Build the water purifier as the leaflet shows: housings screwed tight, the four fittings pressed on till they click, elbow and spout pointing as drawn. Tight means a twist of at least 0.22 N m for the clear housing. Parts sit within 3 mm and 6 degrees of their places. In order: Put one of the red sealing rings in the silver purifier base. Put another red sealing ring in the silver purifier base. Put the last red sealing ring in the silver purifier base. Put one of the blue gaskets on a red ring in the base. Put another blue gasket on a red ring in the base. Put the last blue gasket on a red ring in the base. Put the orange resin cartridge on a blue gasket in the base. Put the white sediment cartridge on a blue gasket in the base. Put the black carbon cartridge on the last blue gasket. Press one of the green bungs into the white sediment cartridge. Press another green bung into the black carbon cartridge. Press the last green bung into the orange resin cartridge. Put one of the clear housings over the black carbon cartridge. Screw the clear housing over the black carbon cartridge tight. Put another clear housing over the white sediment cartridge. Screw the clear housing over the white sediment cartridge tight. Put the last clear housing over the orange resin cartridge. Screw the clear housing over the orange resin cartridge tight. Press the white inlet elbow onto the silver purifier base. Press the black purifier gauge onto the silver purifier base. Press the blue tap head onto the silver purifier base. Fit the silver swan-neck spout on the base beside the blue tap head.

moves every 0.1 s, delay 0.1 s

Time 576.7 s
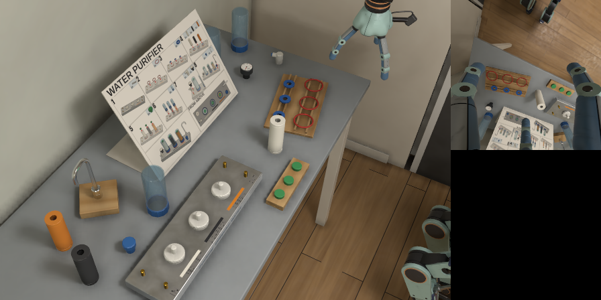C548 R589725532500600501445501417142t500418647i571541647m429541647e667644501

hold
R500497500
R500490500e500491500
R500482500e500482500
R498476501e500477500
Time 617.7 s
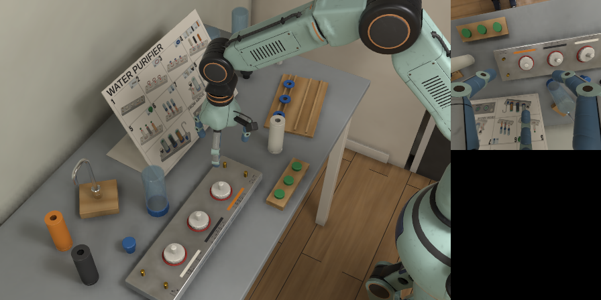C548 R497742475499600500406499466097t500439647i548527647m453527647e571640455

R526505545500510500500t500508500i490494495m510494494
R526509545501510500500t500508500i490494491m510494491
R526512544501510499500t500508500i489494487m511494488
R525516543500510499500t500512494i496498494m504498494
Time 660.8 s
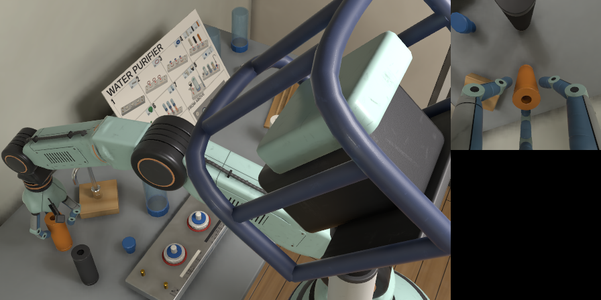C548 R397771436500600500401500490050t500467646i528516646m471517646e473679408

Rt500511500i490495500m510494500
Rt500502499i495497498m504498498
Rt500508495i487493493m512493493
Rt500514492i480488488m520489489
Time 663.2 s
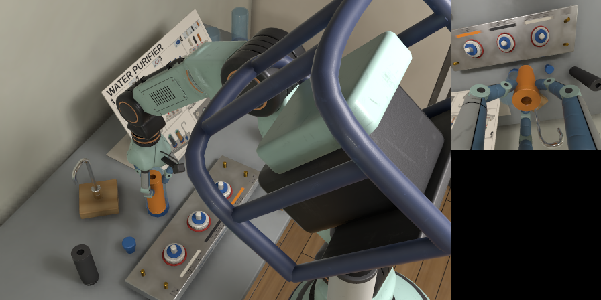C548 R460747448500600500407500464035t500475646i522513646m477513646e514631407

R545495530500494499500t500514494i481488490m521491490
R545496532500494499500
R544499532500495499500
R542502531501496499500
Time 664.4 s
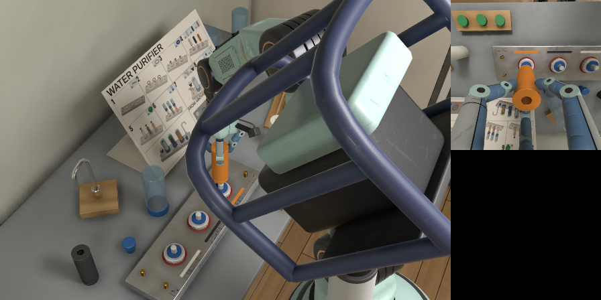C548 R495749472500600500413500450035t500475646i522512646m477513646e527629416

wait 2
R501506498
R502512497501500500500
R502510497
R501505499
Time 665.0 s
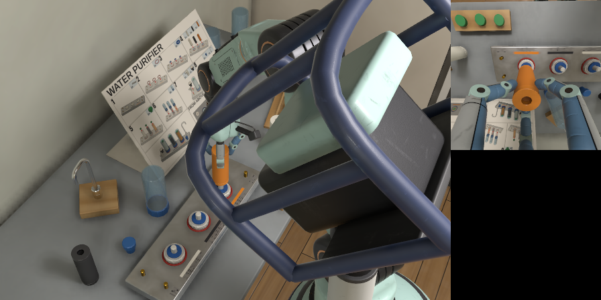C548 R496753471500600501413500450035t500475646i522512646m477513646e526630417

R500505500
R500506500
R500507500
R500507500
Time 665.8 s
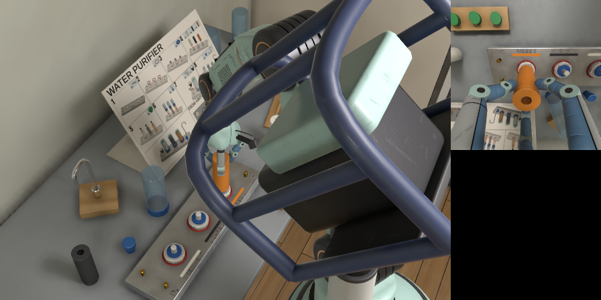C548 R496758471500600501413500450035t500475646i522512646m477513646e525632419

hold
R500500500t500511496i485492493m515492493
Rt500504499i495497498m505497498
Rt500499500i501500500m499501500
Rt500497500i503501500m498502500
Rt500495500i504502500m496502500
Rt500493500i506504500m495503500
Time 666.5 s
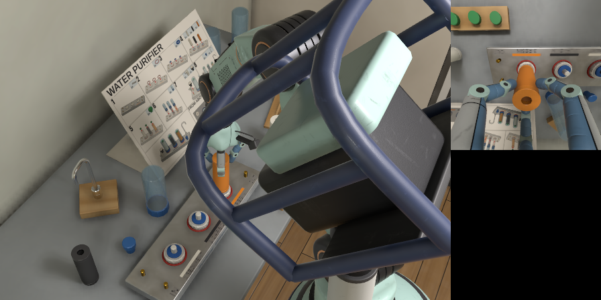C548 R496758471500600501413500450039t500473646i524514646m475514646e524632420

Ri504503500
hold
hold
hold
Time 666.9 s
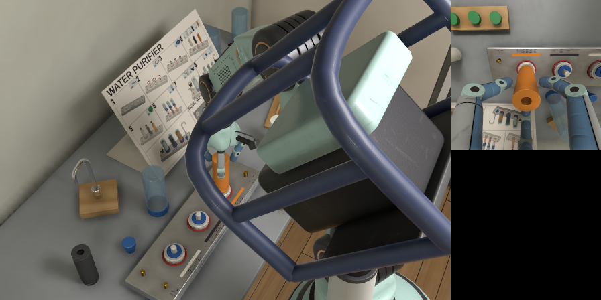C548 R496758471500600501413500450051t500467646i529517646m470517646e524632420

R500492500
R500483500
R500477500
R501476501500501500500
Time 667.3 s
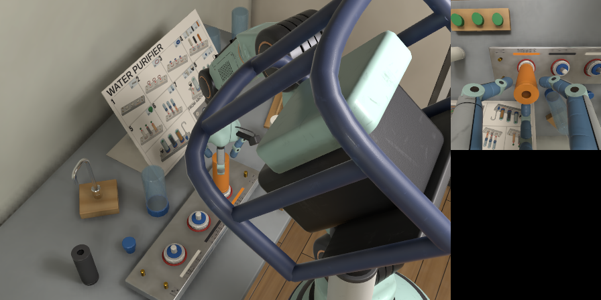C548 R496753471500600501413500450052t500466646i529517646m470517646e526631418

R507478509499506500500
R515482518499511500500
R522491526500514499500
R526499530500517499500
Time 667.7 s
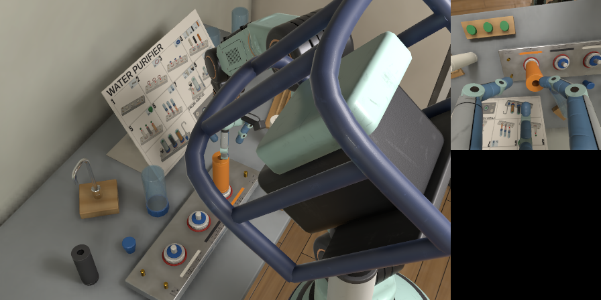C548 R500745476500600500408500461052t500466646i529517646m470517646e530628415

R526504530500518500500
R524505529500518500500
R523506527500518500500
R523506527501518500500
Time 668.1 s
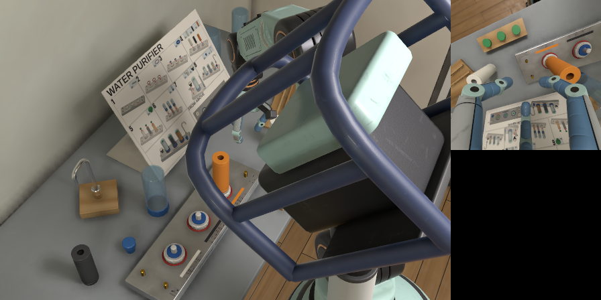C548 R511746489500600500401500487052t500466646i529517646m470517646e532631423

R523506527501518500500
R524506527501518499500
R524506528500517499500
R524507528500517500500
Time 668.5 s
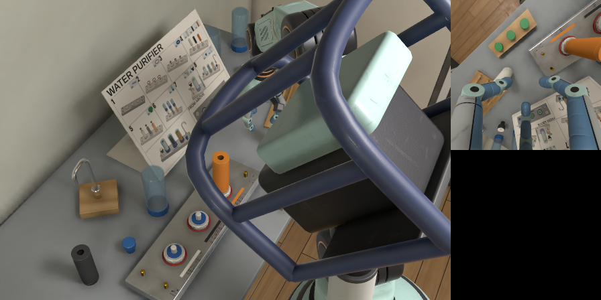C548 R522749501500600500401500514052t500466646i529517646m470517646e535636431

R525510529501518500500
R524513528501517500500
R519518522501514500500
R513519515501510500500
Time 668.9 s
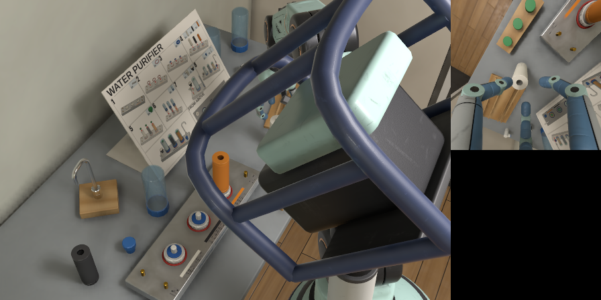C548 R532753513500600500408500539052t500466646i529517646m470517646e539643441

R506512507500506500500
hold
hold
hold
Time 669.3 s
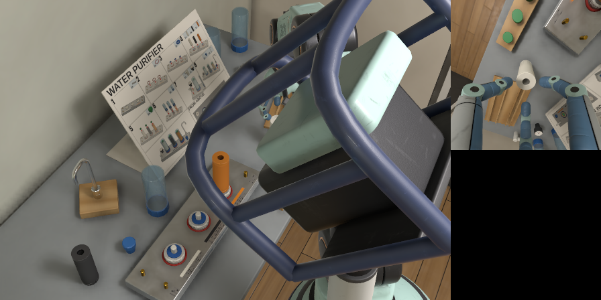C548 R534758516500600500411500546052t500466646i529517646m470517646e541647445

R500501500
hold
hold
hold
R500509500
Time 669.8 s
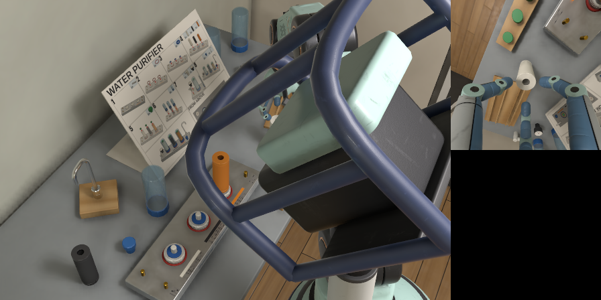C548 R534758516500600500411500546052t500466646i529517646m470517646e541647445

R500519500
R500524500
R500522500
R500518499
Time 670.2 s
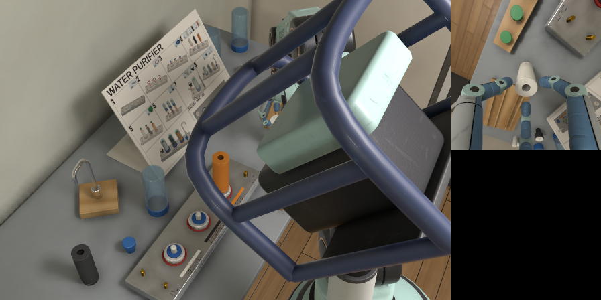C548 R534765516500600500411500546052t500466646i529517646m470517646e540650448

R500514500
R500508500
hold
R500500500
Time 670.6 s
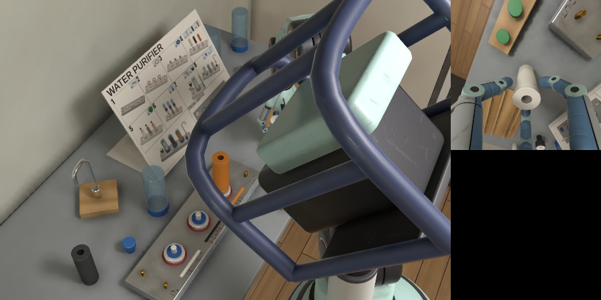C548 R534771516500600500411500546052t500466646i529517646m470517646e540653450

hold
Rt500505500i495497500m505497500
Rt500511500i490494500m510494500
Rt500511500i490494500m510494500
Rt500511500i490494500m510494500
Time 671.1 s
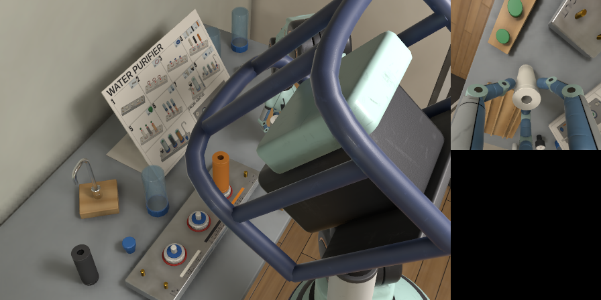C548 R534771516500600500411500546038t500473646i524514647m476514647e540653450

Rt500503498i494496497m506497497
Rt500509495i486492492m513492493
Rt500515492i479488487m520489488
Rt500515493i480489489m519490490
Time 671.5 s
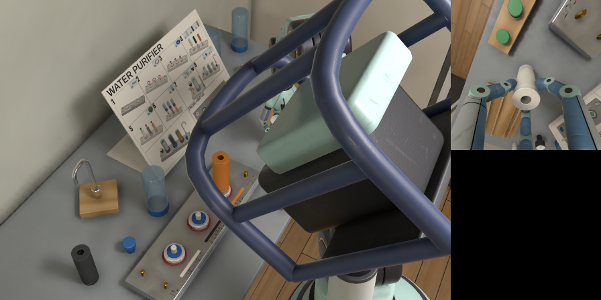C548 R534771516500600500411500546035t500474646i523512646m478513646e540653450

Ri481490491m518490491
hold
hold
R499485498500498499500
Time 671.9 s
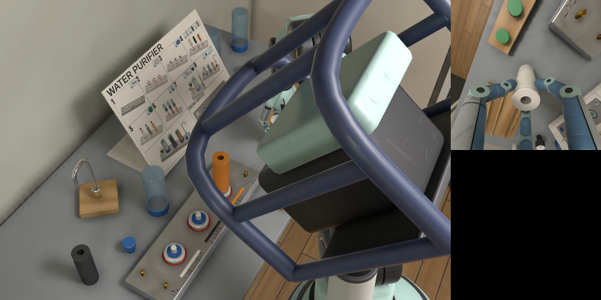C548 R534771516500600500411500546034t500475646i522513646m478513646e540653450

R498471495501496499500
R494465485500493500500
R490466475499491500500
R487471465500490500500
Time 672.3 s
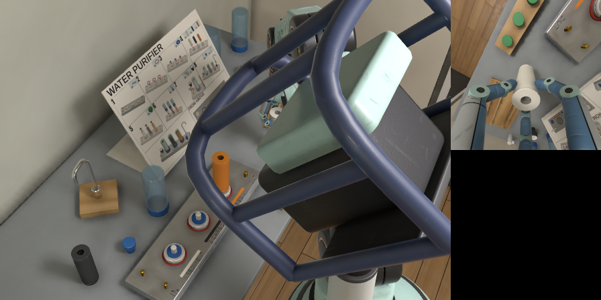C548 R532759511500600501408500539034t500475646i522513646m478513646e540646444

R484478458500490500500
R482485453499489500500
R481491451499488500500
R480494451499487500500
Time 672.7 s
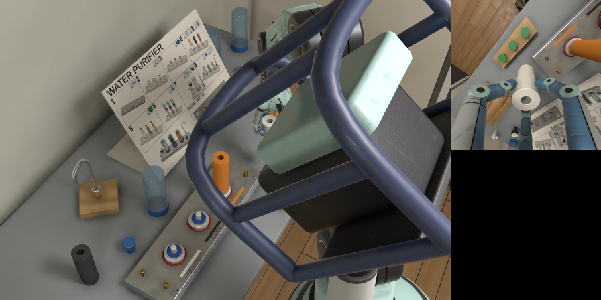C548 R525751493500600501403500523034t500475646i522513646m478513646e538634429

R478495451499487500500
R476496452499486500500
R473497453499486500500
R471497455499486500500
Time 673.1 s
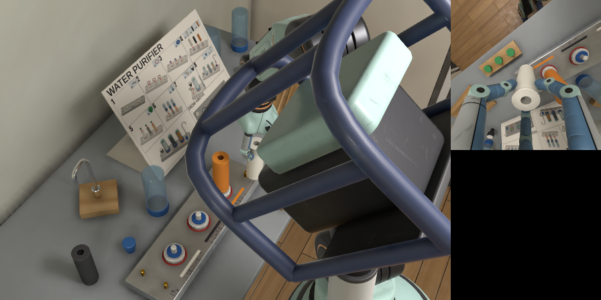C548 R516749471501600501400501503034t500475646i522513646m478513646e536626414

R469496457499487500500
R466496458499487500500
R463496460499487500500
R461496462499487500500
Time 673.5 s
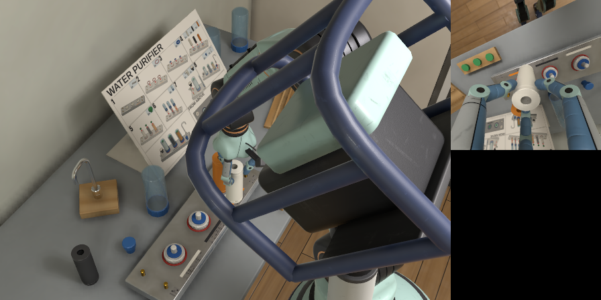C548 R502747452501600502402501482034t500475646i522513646m478513646e534622403

R460497464499487501500
R459497464499487501500
R458497465499488500500
R458500466498489500500
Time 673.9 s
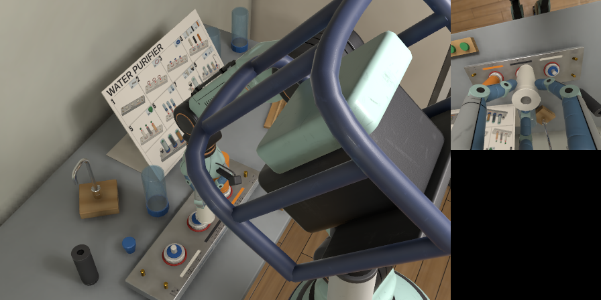C548 R485746436501600502407502463034t500475646i522513646m478513646e531621397

R459504468498490501500
R469511475499492501500
R481516484500495501500i482489491
R490511493
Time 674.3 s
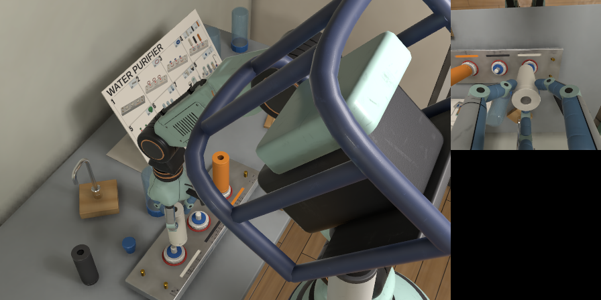C548 R470749424501600501413502451034t500475646i522513646m478513646e523624395

R496503498499499501500
hold
hold
R500500501
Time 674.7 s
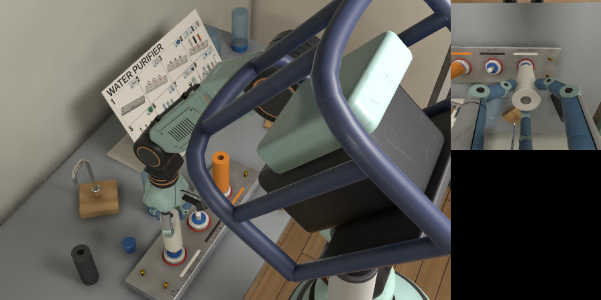C548 R468751423500600500414500450034t500475646i522512646m478513646e520625396

hold
hold
hold
R500505501
R499509502
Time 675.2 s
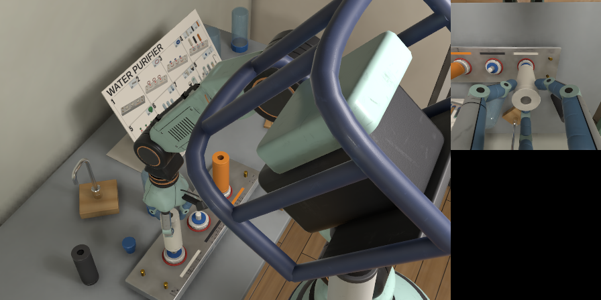C548 R468751423500600500414500450034t500475646i522512646m478513646e520625396

R499508502
R500505501
R500505500
R500506500500501500500
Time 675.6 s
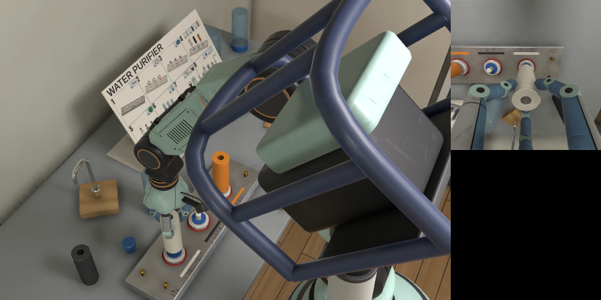C548 R468754424500600500414500450034t500475646i522512646m478513646e518626397

R500507500
R500507500
R500507500
R500507500
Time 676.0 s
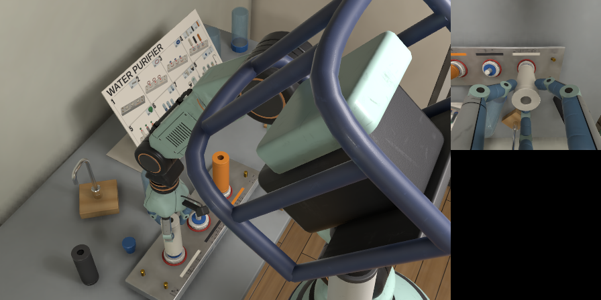C548 R468757424500600500413500451035t500475646i522512646m478513646e516627398

hold
R500501500
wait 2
Rt500507497i490494496m509495496
Rt500501500i499500500m501500500
Rt500498500i502501500m498501500
Rt500496500i503502500m497502500
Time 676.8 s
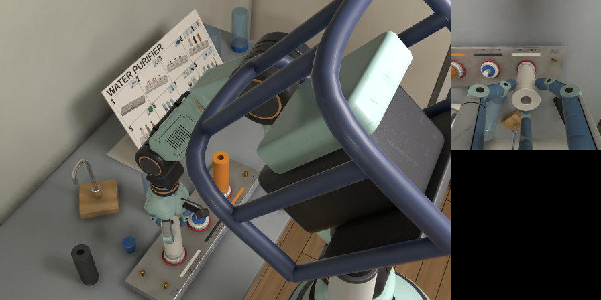C548 R468758424500600500413500450038t500474646i524513646m477514646e515628399

Rt500493500i505503500m494503500
R500501500t500493500i506504500m494503500
Rt500496500i504503500m496502500
Ri501501500
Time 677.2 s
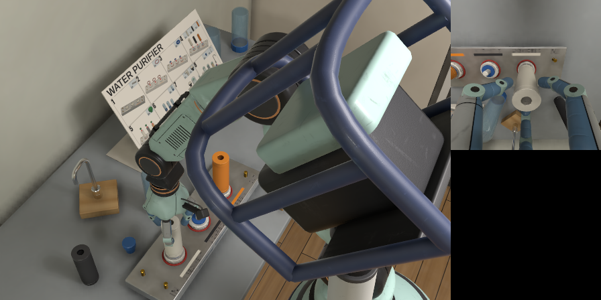C548 R468759424500600500413500450050t500467646i529516646m471516646e515628399

hold
hold
R500491500
R500482500
R500477500
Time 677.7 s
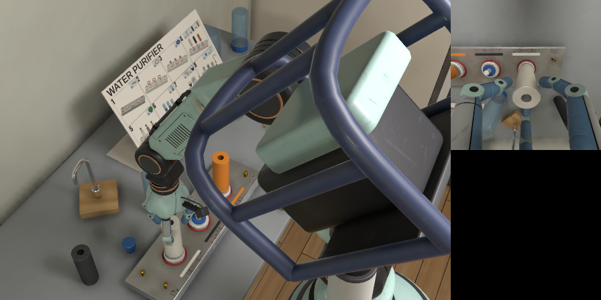C548 R468756424500600500413500450051t500466646i529517646m471517646e516628398

R498476499500499500500
R489478498500498500500
R478484496500497500500
R464493493500495499500
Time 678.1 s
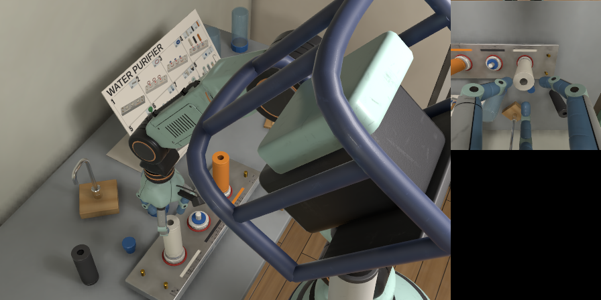C548 R465746423500600501414500449051t500466646i529517646m471517646e521624395

R455501491499494499500
R451507490499493500500
R451509489500493501500
R452510490500493501500
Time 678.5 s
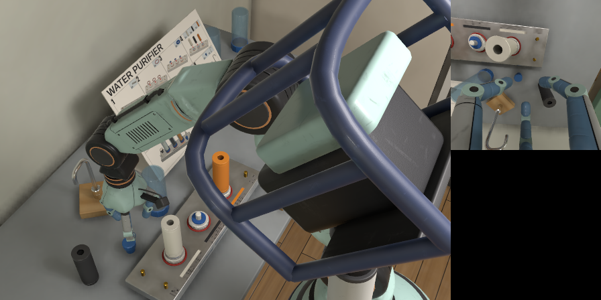C548 R445747419501600500419501441051t500466646i529517646m471517646e510630396

R451511490500493501500
R452514490500493501500
R457517491500493501500
R469520494500495501500
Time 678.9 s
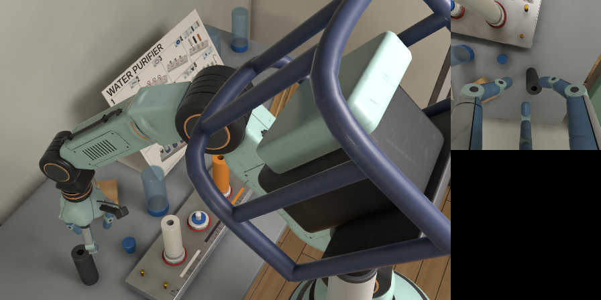C548 R425752415501600500426501433051t500466646i529517646m471517646e495641396

R481520496500497501500
R492512498
R498504500
hold
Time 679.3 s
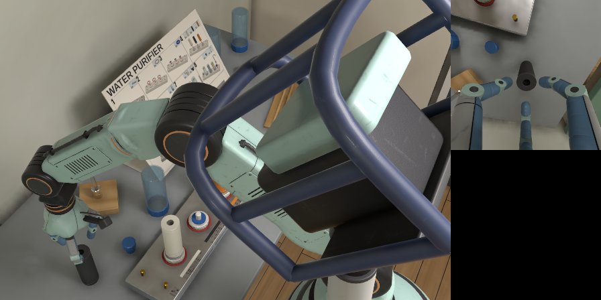C548 R417759413501600500429501430051t500466646i529517646m471517646e487649396

hold
hold
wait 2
R500509499
R500518499
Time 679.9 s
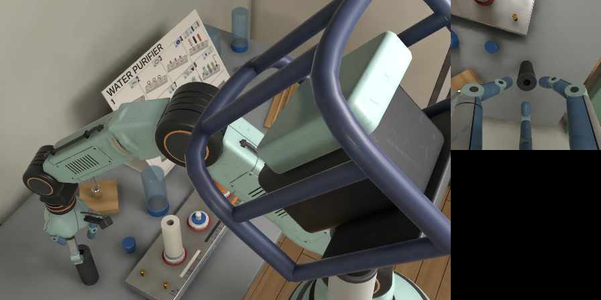C548 R417759413500600500429501430051t500466646i529517646m471517646e487649396

R500522499
R500520500500499501500
R500518500
R500514500
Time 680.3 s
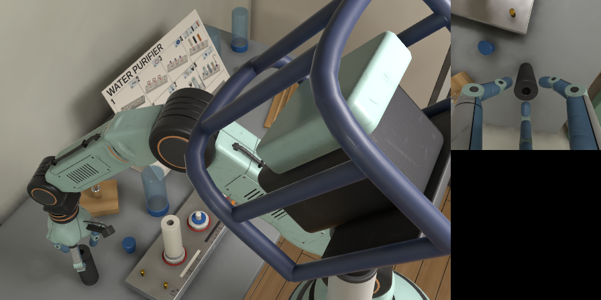C548 R417767413500600500429500429051t500466646i529517646m471517646e484653397

R500508500
hold
hold
Rt500504500i495497500m504498500
Rt500510500i490494500m510495500
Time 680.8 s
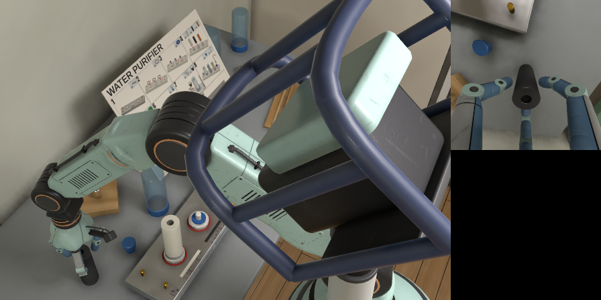C548 R417771413500600500429500429051t500466646i529517646m471517646e483655397

Rt500510500i490494500m510495500
Rt500510500i490495500m510494500
Rt500502499i496498498m503498498
Rt500507496i488493493m511494494
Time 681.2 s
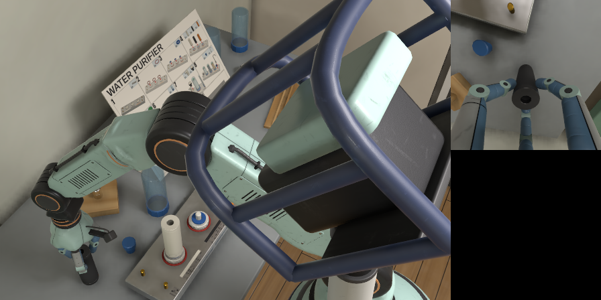C548 R417771413500600500429500429037t500473647i523513648m477514647e483655397

Rt500514493i481488488m518489489
Rt500515493i480488489m519489490
Rt500515494i480490490
hold
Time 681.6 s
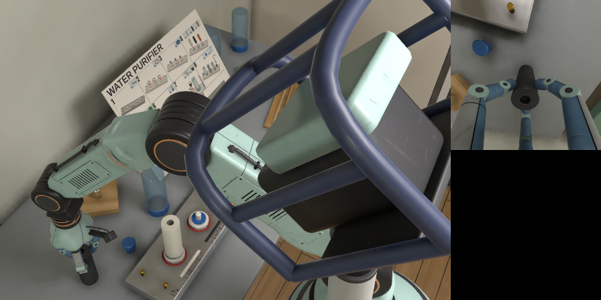C548 R417771413500600500429500429035t500473646i522512646m478513646e483655397

hold
R502487502500501500500
R504474505500502500500
R512469514500503500500
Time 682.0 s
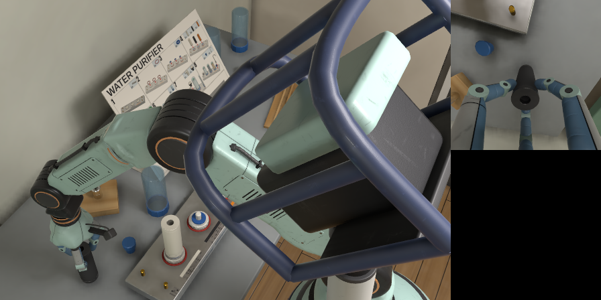C548 R418767414500600500429500430035t500474646i522512646m478513646e484654397

R520471523499503500500
R525476531499504500500
R529483535500504499500
R533487537500504499500
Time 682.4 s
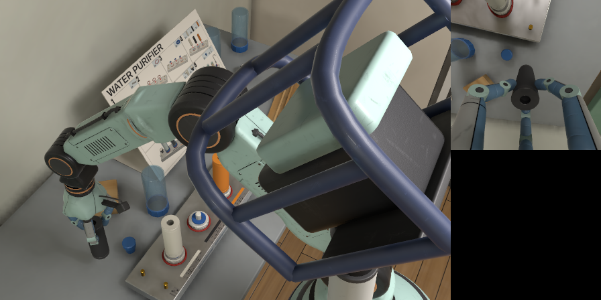C548 R427756425499600499425499434035t500474646i522512646m478513646e492645400

R535489535500505500500
R538490531501505500500
R541490526501505499500
R543490521500505499500
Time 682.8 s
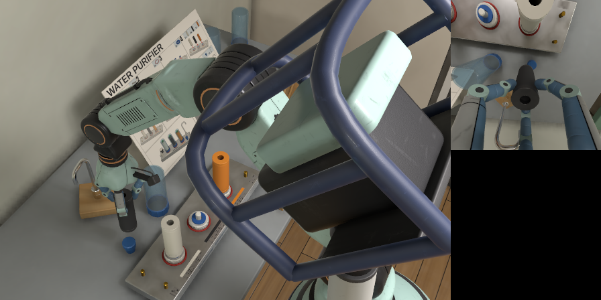C548 R443751439499600500421499439035t500474646i522512646m478513646e502638405

R546490517500505499500
R548490512500504499500
R548491508500504499500i481489491m517490492
R548494505500504500500
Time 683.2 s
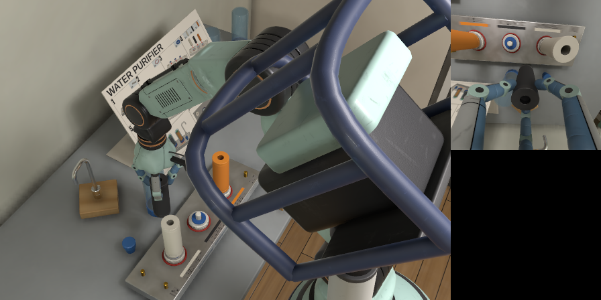C548 R463747446499600500417499445035t500474646i522512646m478513646e514631406

R545499504500504500500
R535506503500503499500
R522512502500502499500
R509509501
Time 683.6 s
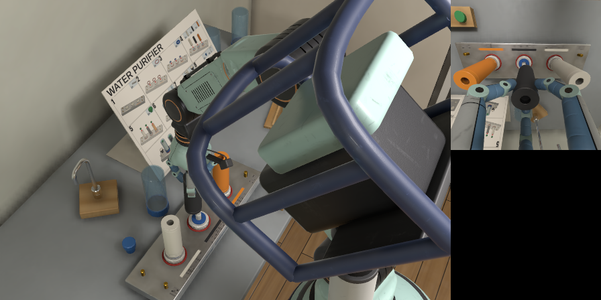C548 R481748447499600499414499449035t500474646i522512646m478513646e524626404

R502503501
R500500500501500499500
hold
hold
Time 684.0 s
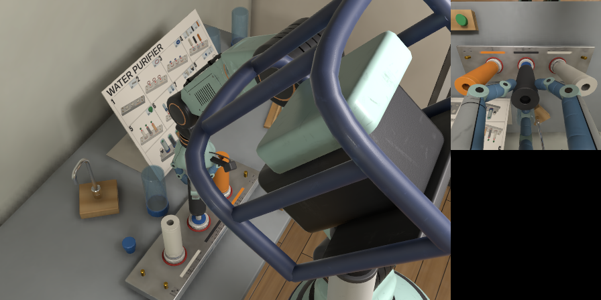C548 R482750447500600500414500450035t500474646i522512646m478513646e524626405

hold
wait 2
R501505499
R501510499499501500500
R501508499
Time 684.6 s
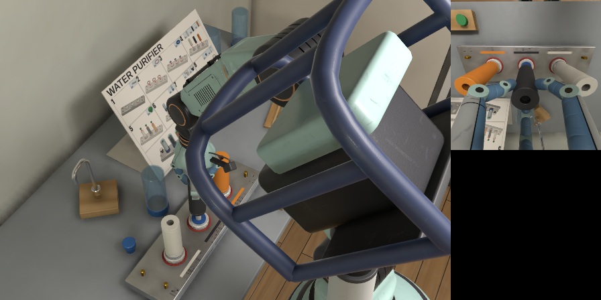C548 R482751447500600500414500450035t500474646i522512646m478513646e524626405

R500504500500500500500
R500504500
R500506500
R500507500
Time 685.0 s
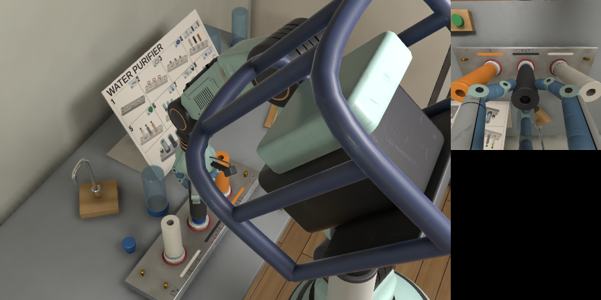C548 R482754447500600500413500450035t500474646i522512646m478513646e522627406

R500508500
R500507500
R500506500
R500504499
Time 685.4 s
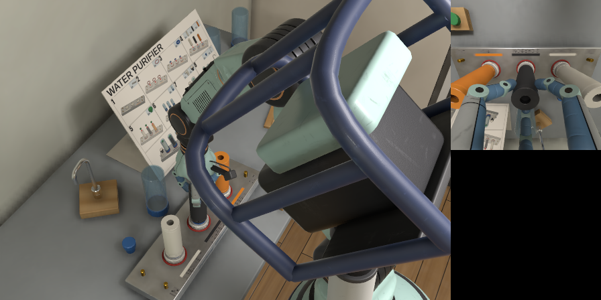C548 R482757447500600500413500450035t500474646i522512646m478513646e521628408

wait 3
Rt500508497i490494496m509494497
Rt500499500i499500500m501500500
Rt500498500i502501500m498501500
Rt500496500i503502500m497502500
Rt500494500i506503500m495503500
